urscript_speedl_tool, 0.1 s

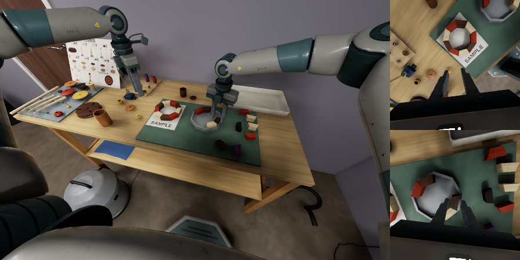R 116 461 482, 0 100 0, 84 0 -54, 39. L -266 345 543, 0 100 -1, 61 -1 -79, 39. Camera 519, 0 75 66, 100 0 0

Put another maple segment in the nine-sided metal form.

speedl(in_tool([0.081, 0.082, -0.036, 0.00, 0.01, 0.84]), a=5) # right
rq_move(178) # right
speedl(in_tool([0.000, 0.000, 0.000, 0.00, 0.00, 0.00]), a=5) # left
rq_move(178) # left
